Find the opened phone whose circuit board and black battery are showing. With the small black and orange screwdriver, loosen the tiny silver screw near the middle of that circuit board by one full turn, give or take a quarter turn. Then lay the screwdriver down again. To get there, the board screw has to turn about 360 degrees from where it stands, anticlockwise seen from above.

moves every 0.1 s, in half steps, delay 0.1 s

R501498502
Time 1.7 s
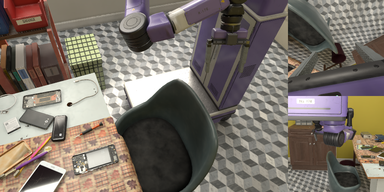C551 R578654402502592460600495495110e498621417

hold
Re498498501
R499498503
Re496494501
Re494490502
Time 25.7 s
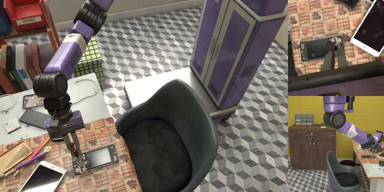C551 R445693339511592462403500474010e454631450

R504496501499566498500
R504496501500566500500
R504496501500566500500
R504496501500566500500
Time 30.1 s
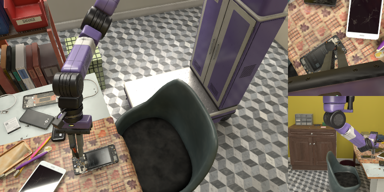C551 R446694339502591459400501497010e456634451

R498500505503462501500
R497500503501462502500
R499500503500464500500
R499500503500466500500
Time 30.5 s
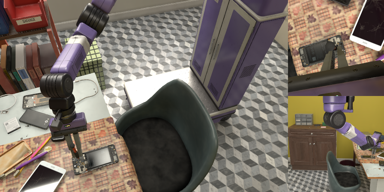C551 R445694339513591462405501470010e454630449

R499500503501470502500
R499500503501472502500
R499500503501474502500
R499500503500476500500
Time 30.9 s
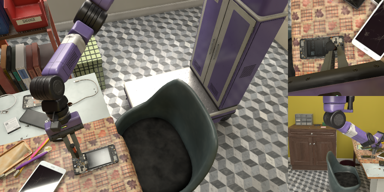C551 R445694339521591465413501450010e454624444

R499500503500478500500
R499500503501480502500
R499500503501484502500
hold
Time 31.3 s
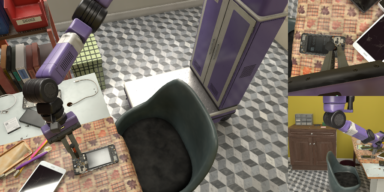C551 R444694339525591468421501439010e455619441

R501500504
hold
hold
R501492504
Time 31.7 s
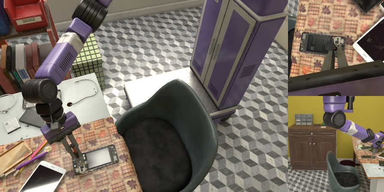C551 R444694339526591469422501437010e455618439

R501484504501498502500
R503478503500492513500
R508476504500484525500
R511476507503476537500
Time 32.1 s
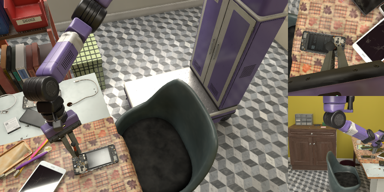C551 R445691339519594471426494433010e454620441

R509476514503470544500e490512514
R507478521504466547500
R505482526504466547500
R504486528504466547500
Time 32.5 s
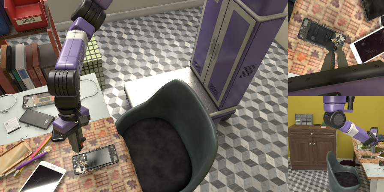C551 R447687343492596475451474417010e452623445

R499490534506466547500
R499494539507466549500
R496500542507466549500
R494506542508466548500
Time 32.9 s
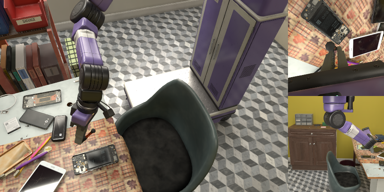C551 R446686351464589473486466407010e449628451

R494508542508466548500
R494512542508466548500e482512528
R491516541508468548500e481508526
R490520538508470548500
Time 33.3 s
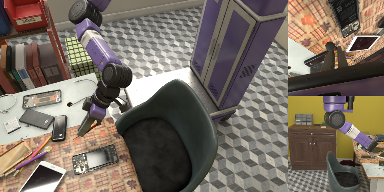C551 R445690359441574466521474406010e445631458

R493524534507472549500
R495528529507472549500
R496530525506476547500
R495526517505482538500
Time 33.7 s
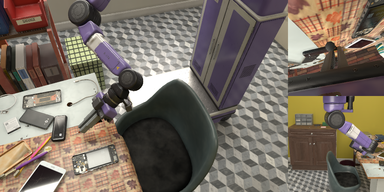C551 R444696366426551456547492412010e445634460

R499520509504486528500
R501516504501492515500
R501514504
R499512503
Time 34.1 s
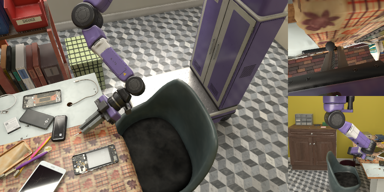C551 R443701367423542452553500415010e448635460

R501508502
R501504502
R501502502
hold
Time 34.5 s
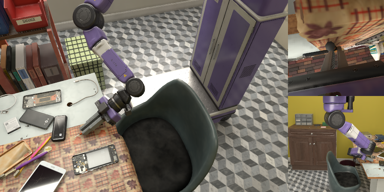C551 R443702367423542452553500415010e448636460

hold
hold
R500496500500500500520
hold
hold
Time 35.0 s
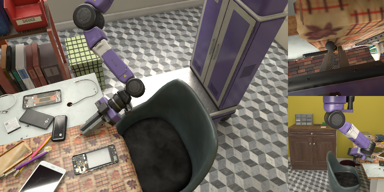C551 R443703367423542452553500415030e449636460

hold
R499492503
R499482503
R501472502502500495507
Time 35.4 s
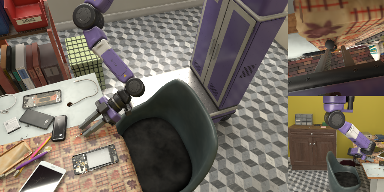C551 R443702367423542452553500415030e448636460

R501462502508500487500
R504454505515500478513
R512448509518500472500
R520444514519500470505e465464504
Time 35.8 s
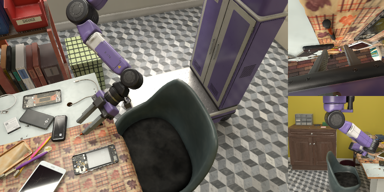C551 R445692367431558456553500415047e441630462

R528444518520500467500
R531452521519500470500
R528462520517500475500
R522474515512500485500
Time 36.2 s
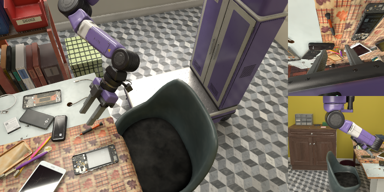C551 R450683371444575464553499416052e436625463

R511486507504500494500
hold
hold
R499498503
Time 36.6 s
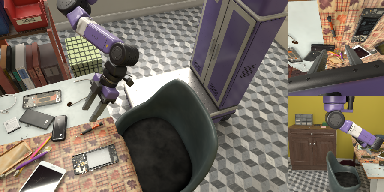C551 R452681372448579467554500416052e436624462

hold
hold
hold
hold
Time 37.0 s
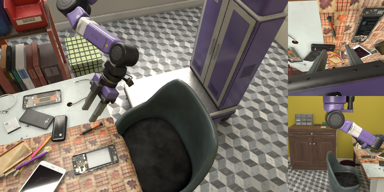C551 R452681372448579467554500416052e435624462

hold
hold
hold
hold
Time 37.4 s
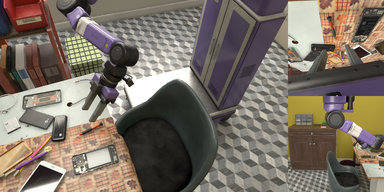C551 R452681372448579467554500416052e435624462

done
